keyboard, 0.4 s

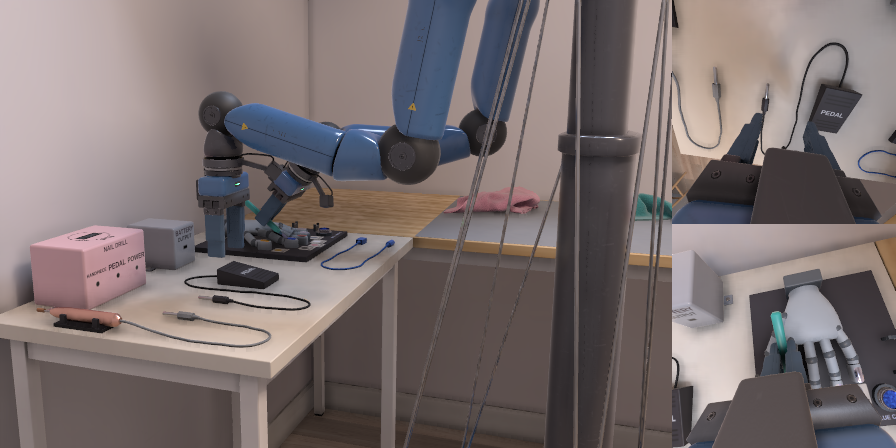R -155 313 1555, -60 77 21, 34 0 94, 10. L -189 295 1222, 0 100 0, 33 0 94, 60. Base. Camera 387, 0 21 98, 100 0 0

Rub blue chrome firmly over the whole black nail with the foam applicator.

R> d15 r3 s7 x10
